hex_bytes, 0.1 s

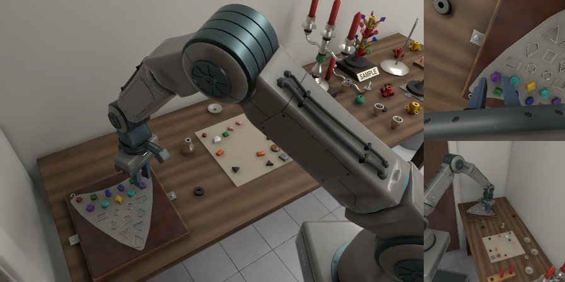R -167 685 534, -1 100 0, -51 -1 -86, 24. Base. Camera 746, 2 71 70, 100 -2 0

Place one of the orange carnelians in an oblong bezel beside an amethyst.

85775F7B47FD80C82AAF4800800800
